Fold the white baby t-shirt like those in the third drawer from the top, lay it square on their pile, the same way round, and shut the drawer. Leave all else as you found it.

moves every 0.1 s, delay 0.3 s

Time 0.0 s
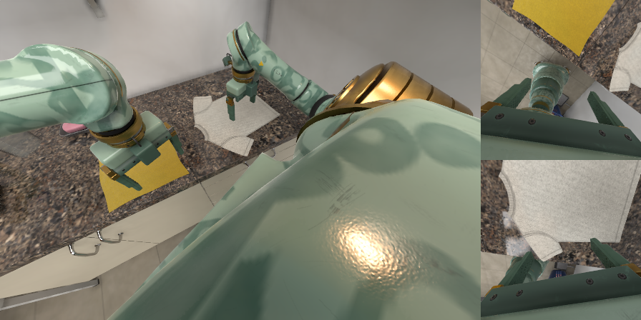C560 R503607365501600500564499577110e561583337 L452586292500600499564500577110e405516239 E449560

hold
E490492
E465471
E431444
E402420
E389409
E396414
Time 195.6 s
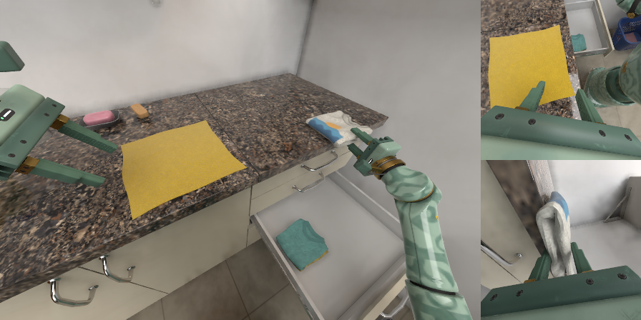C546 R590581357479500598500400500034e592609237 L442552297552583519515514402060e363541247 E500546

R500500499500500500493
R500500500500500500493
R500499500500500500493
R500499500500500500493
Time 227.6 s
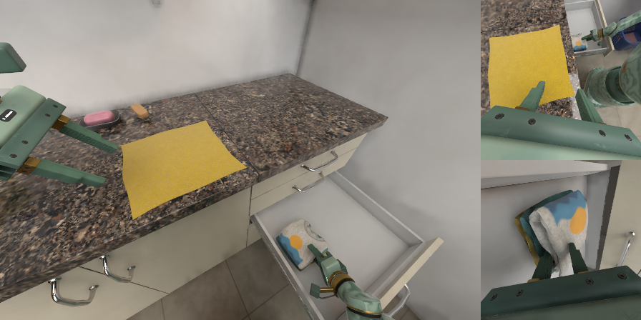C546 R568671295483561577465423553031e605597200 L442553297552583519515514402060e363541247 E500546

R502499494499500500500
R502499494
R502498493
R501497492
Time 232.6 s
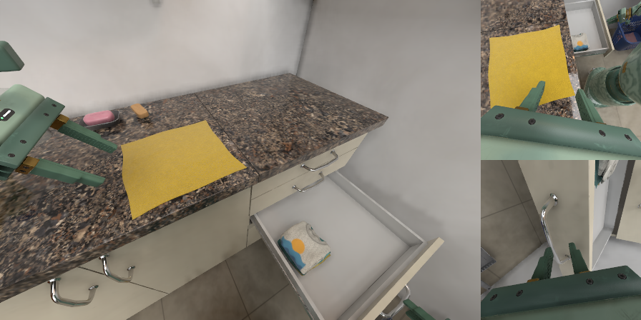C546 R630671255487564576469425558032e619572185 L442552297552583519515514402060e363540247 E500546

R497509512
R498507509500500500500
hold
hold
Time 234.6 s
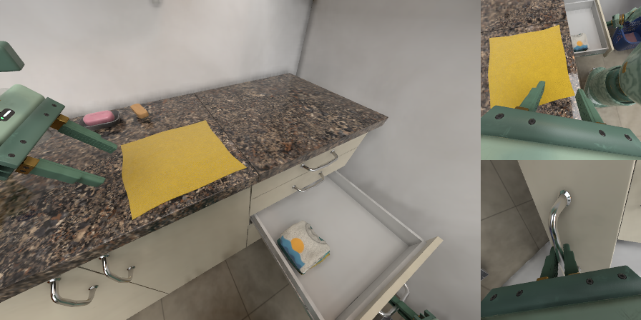C546 R628680261485559579472421554012e615584192 L442552297552583519515514402060e363540247 E500546

R492500515
R491500517
R491500518
R490500519
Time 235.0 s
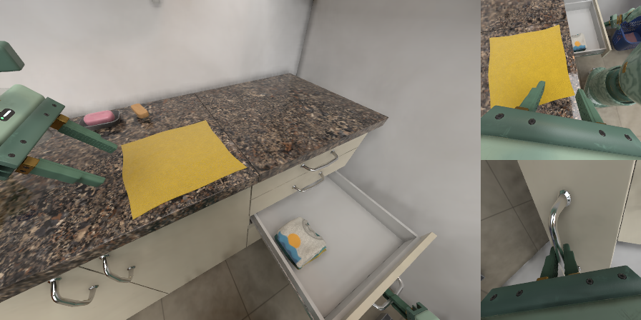C546 R626681266485559579472421554012e615585193 L442552297552583519515514402060e363540247 E500546

R490500520
R489500521
R490500520
R489500521
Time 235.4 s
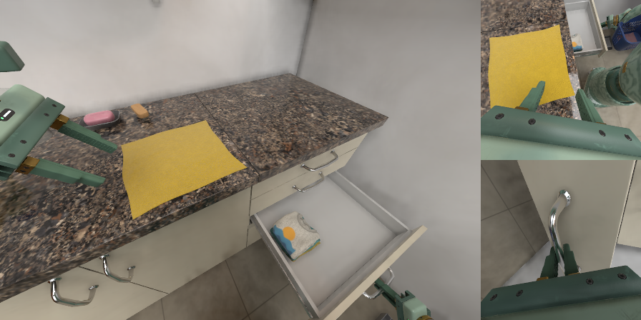C546 R622681273486559579473421554012e615586195 L442552297552583519515514402060e363541247 E500546

R490500521
R489500521
R490500521
R490500521
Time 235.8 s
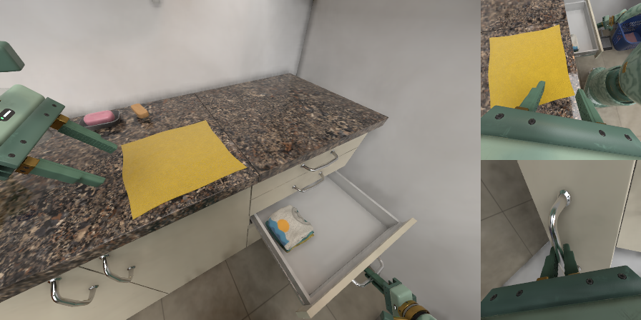C546 R618681280486559579473421554012e614588197 L442552297552583519515514402060e363541247 E500546

R490500520
R490500519
R491500518
R492500517
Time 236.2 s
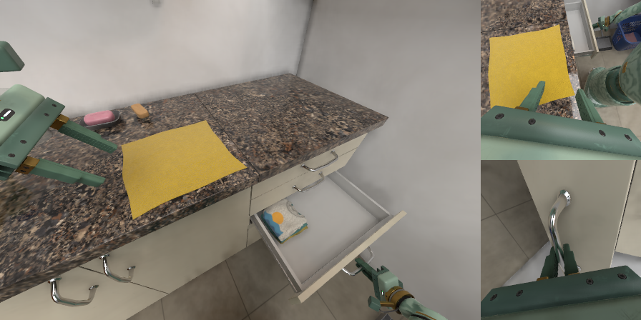C546 R614681288486559579473421555012e613591201 L442552297552583519515514402060e363541247 E500546

R493500515
R494500514
R495500512
R495500511
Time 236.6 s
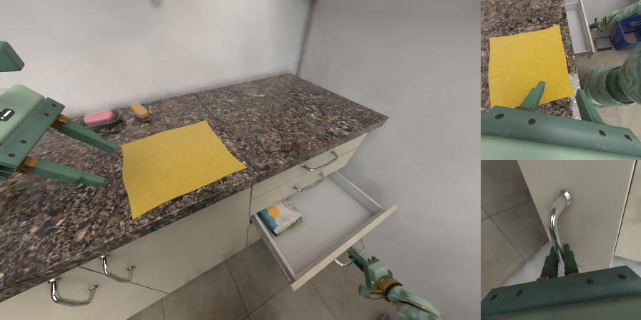C546 R610681295486559579473421555012e613593205 L442552297552583519515514402060e363540247 E500546

R496500509
R497500507
R498500505
hold
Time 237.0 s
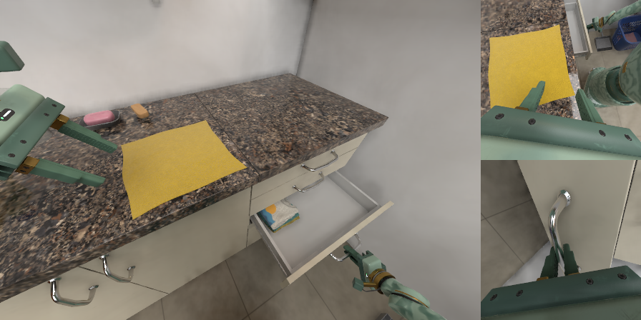C546 R608681299486559579473421555012e612594207 L442552297552583519515514402060e363540247 E500546

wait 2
R500500503
R499500504
R498500506
R497500507
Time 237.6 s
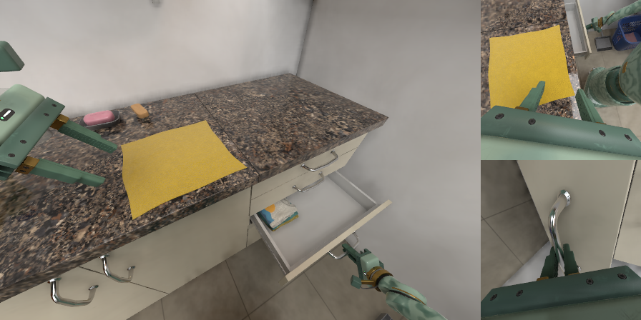C546 R607681300486559579473421555012e612595208 L442552297552583519515514402060e363540247 E500546

R496500509
R495501511
R494501513
R494501514
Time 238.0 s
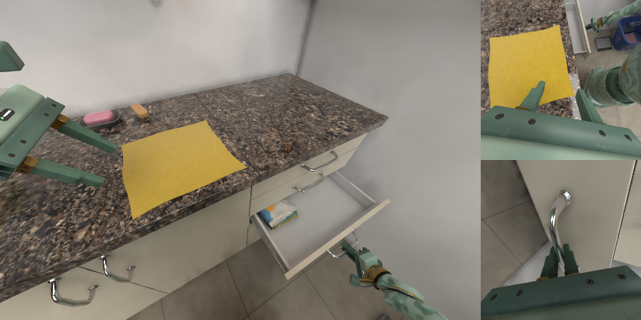C546 R607681302486559579472421555012e611595209 L442552297552583519515514402060e363540247 E500546

R493501516
R492501517
R491501519
R490501520500499500500
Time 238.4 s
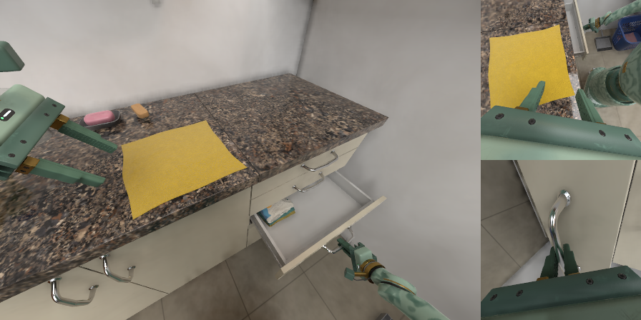C546 R605681306486559579473421554012e611597212 L442552297552583519515514402060e363541247 E500546

R490501520
R490501520
R490501520
R490501520
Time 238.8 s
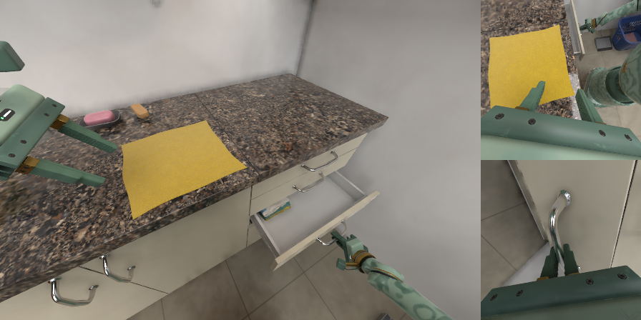C546 R601681313486560579473421555012e609599218 L442552297552583519515514402060e363541247 E500546

R490501520
R490501520
R490501520
R490501519
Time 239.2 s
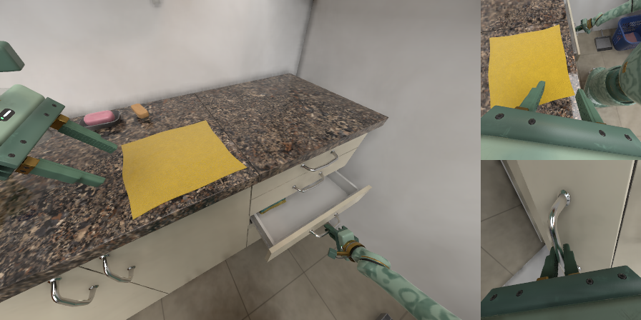C546 R597681321486560579473421555012e608601224 L442552297552583519515514402060e363541247 E500546

R490501520
R490502519
R490502519
R491502518
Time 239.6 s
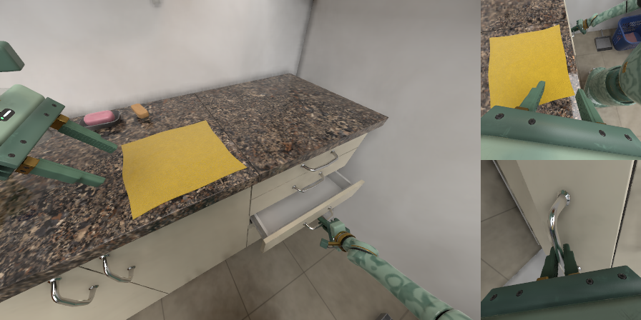C546 R592681329486560579473421555012e605602231 L442552297552583519515514402060e363541247 E500546

R491502518
R491502517
R492502516
R493502514
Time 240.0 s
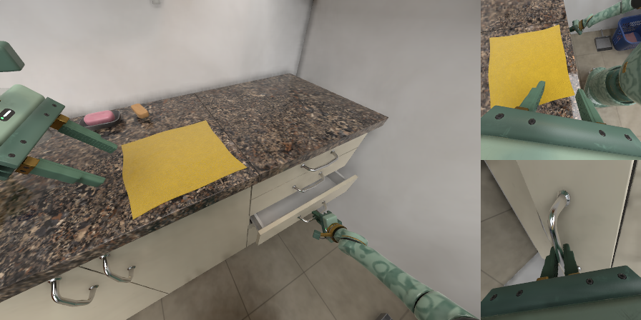C546 R588681337485559579473421555012e602603238 L442552297552583519515514402060e363541247 E500546

R493502513
R493502513
R494502512
R494502511
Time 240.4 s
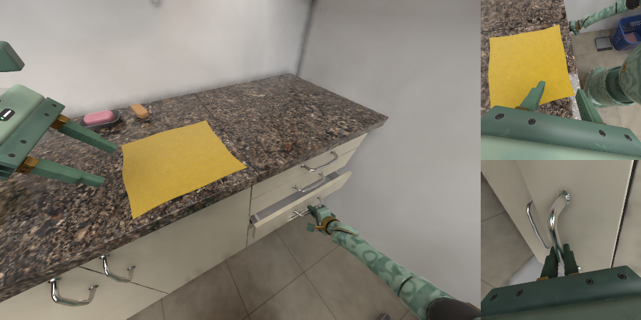C546 R585681344485559579474421555012e599603245 L442552297552583519515514402060e363541247 E500546

R495502509
R496502508
R496502507500500499500
R496502507
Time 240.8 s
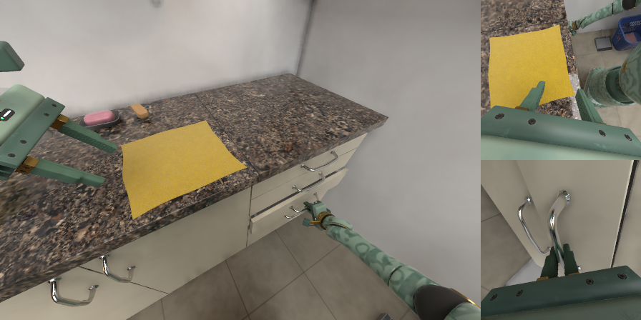C546 R582681348485559579474421555012e596603249 L442552297552583519515514402060e363541247 E500546

R497502505
R499502502
R500502499
R500502499
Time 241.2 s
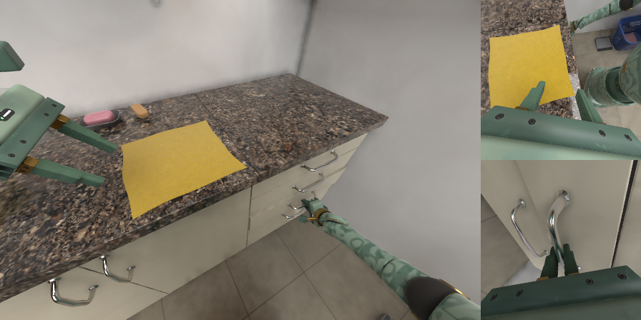C546 R581681352486559579474420555012e593603253 L442552297552583519515514402060e363540247 E500546

R500502500
R500502500
R499502501
R499502502
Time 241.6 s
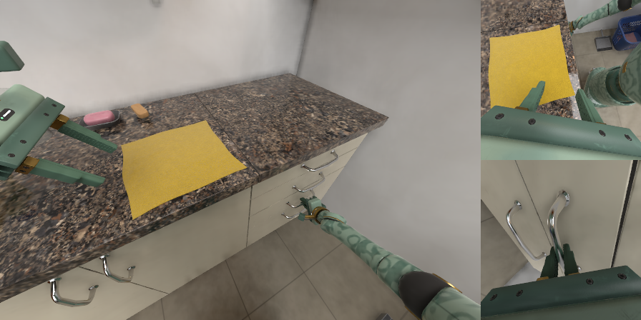C546 R580681354486559579474420555012e592603255 L442552297552583519515514402060e363540247 E500546

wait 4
R499501501
hold
hold
hold
R500500500500500500500
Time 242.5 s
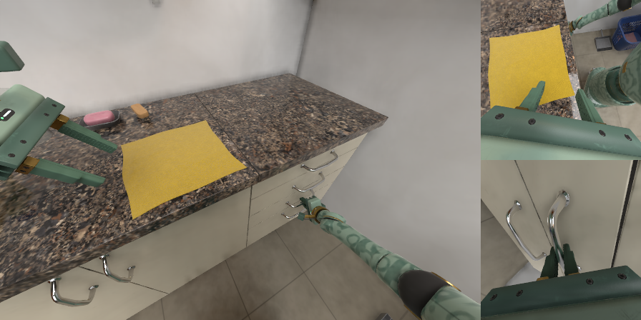C546 R579681354486559579474421555012e592603255 L442552297552583519515514402060e363540247 E500546

hold
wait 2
R500500500500500500521
hold
hold
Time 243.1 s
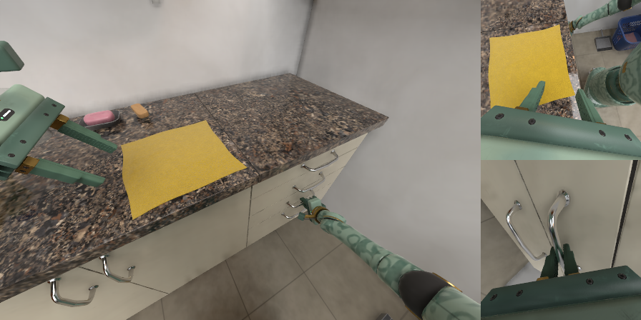C546 R580681354486560579474421555012e592603255 L442552297552583519515514402060e363540247 E500546

hold
R500498498501499499500
R501494493
R503489486
